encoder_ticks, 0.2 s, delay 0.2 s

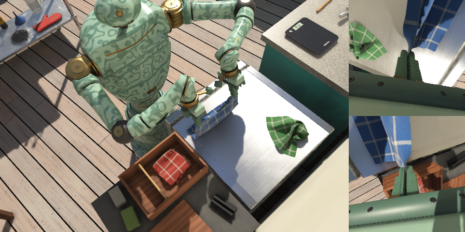R joints 85 7 -68 97 112 -138 41, 496 13 171, 30 0 -95, 95 0 30, 3. L joints 101 52 -87 117 111 -105 9, 496 221 171, 30 0 -95, -95 -1 -30, 3. Torso joints 308. Base. Camera 901 -306 1177, -43 23 -87, 62 77 -10
3011,2132,1270,3149,3326,473,2514,3,3195,2640,1062,3381,3310,855,2148,3,308,0,0,2048

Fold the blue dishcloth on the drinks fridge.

2943,2102,1316,3049,3191,515,2373,5,3136,2598,1067,3283,3240,902,2075,3,308,0,0,2048
